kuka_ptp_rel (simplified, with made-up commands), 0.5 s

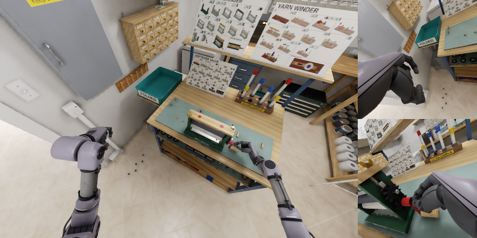R joints 2 33 78 96 -28 5, 551 -388 93, 47 78 -42, 86 -51 0, 0, tips 15 41 123, 21 50 124, 5 49 125, -12 41 60, -27 39 55. L joints 13 21 126 13 -99 17, 486 354 289, 4 3 -100, -99 -14 -4, 17, tips 16 -24 108, 23 -69 110, 5 -44 74, -11 -40 66, -27 -38 60. Torso joints 649. Base. Head 0 55. Camera 232 -1 851, 57 0 -82, 0 -100 0

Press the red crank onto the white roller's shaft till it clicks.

R: PTP_REL {A1 0.06, A2 -0.38, A3 0.12, A4 -0.62, A5 0.06, A6 0.33}
R: GRIP(0.5)
R: SET_middle({middle_x 0.0, middle_y -1.1, middle_z -0.1})
L: PTP_REL {A1 0.03, A2 0.21, A3 -0.05, A4 0.15, A5 0.06, A6 0.07}
L: GRIP(17.6)
